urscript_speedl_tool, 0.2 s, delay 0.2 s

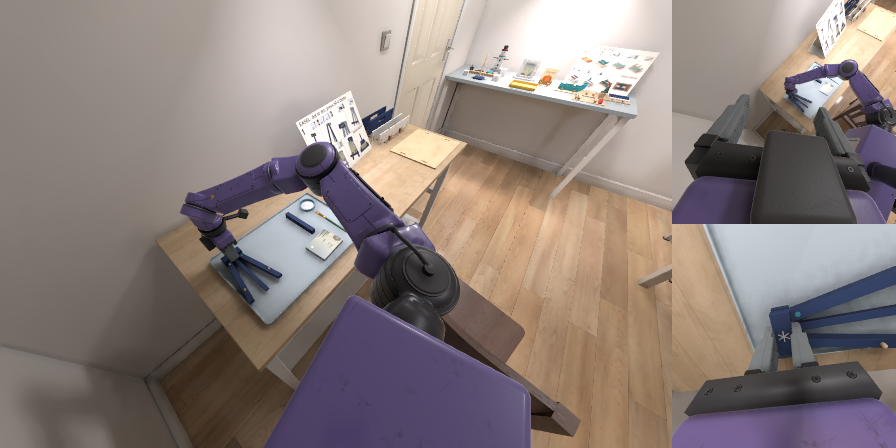R -342 607 410, 0 100 1, 77 0 -64, 23. L -323 -140 61, -7 65 75, 97 23 -11, 94. Base. Head -60 48. Camera 649, 0 75 66, 100 0 0

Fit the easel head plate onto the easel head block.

speedl(in_tool([0.000, 0.001, 0.003, 0.00, 0.00, 0.00]), a=5) # right
rq_move(152) # right
speedl(in_tool([0.000, 0.000, 0.000, 0.00, 0.00, 0.00]), a=5) # left
rq_move(0) # left
set_base([0.000, 0.000, 0.00])
set_head([0.00, 0.00])
